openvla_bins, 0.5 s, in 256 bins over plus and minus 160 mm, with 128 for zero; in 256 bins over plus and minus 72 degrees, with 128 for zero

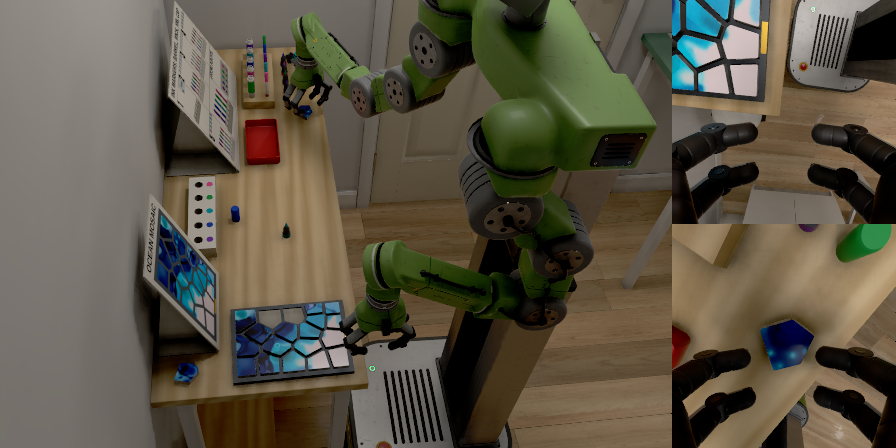R -84 -337 1979, -4 66 75, 75 -48 46, 48, tips 18 -32 131, 18 32 131, -18 32 131, -18 -32 131. L 78 236 1363, -4 66 75, 98 -13 17, 40, tips 19 28 131, 18 -28 130, -18 -28 131, -18 28 130. Base. Camera 1302, 4 -66 -75

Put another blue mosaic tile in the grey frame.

119 112 123 129 117 115 98 128 128 128 128 128 128 128 128 128 128 128 128 128 128 128 128 128 128 81 128 128 128 128 128 128 128 128 128 128 128 128 128 128 128
